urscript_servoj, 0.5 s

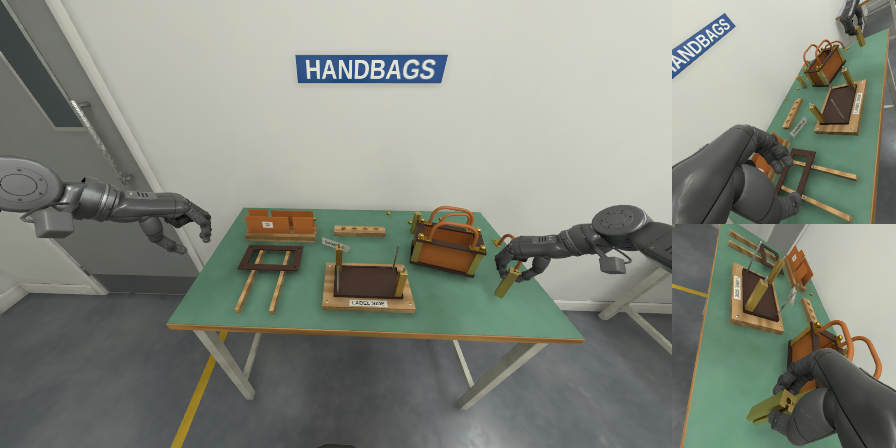R joints 92 70 -98 72 126 -63 -65, 496 -437 946, 0 0 -100, 54 84 0, 15, tips 15 32 124, 23 62 125, 6 61 126, -10 42 57, -22 41 51. L joints 127 84 -110 113 113 -57 -18, 421 311 1102, 12 -12 -98, -70 69 -17, 30, tips 15 -24 124, 24 -70 125, 6 -69 125, -10 -40 66, -21 -39 59. Torso joints 304. Base. Camera 95 3 1409, 79 4 -61, 4 -100 0
servoj([1.6019, 1.2149, -1.7104, 1.2555, 2.1957, -1.1065, -1.1398]) # right
rq_move(215) # right
set_thumb([0.015, 0.032, 0.124]) # right
set_index([0.023, 0.062, 0.125]) # right
set_middle([0.006, 0.061, 0.126]) # right
set_ring([-0.010, 0.042, 0.057]) # right
set_little([-0.022, 0.041, 0.051]) # right
servoj([2.2084, 1.4619, -1.9155, 1.9678, 1.9690, -0.9954, -0.3164]) # left
rq_move(175) # left
set_thumb([0.015, -0.024, 0.124]) # left
set_index([0.024, -0.070, 0.125]) # left
set_middle([0.006, -0.069, 0.125]) # left
set_ring([-0.010, -0.040, 0.066]) # left
set_little([-0.021, -0.039, 0.059]) # left
set_torso([0.304])
set_base([0.000, 0.000, 0.0000])

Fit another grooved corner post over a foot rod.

servoj([1.7513, 1.1064, -1.7449, 1.4816, 2.1433, -1.1024, -0.9213]) # right
rq_move(254) # right
set_thumb([0.016, 0.045, 0.120]) # right
set_index([0.023, 0.056, 0.123]) # right
set_middle([0.006, 0.054, 0.123]) # right
set_ring([-0.010, 0.042, 0.056]) # right
set_little([-0.021, 0.041, 0.051]) # right
servoj([2.2102, 1.4620, -1.9142, 1.9677, 1.9696, -0.9976, -0.3156]) # left
rq_move(174) # left
set_torso([0.303])
set_base([0.000, 0.000, -0.0001])
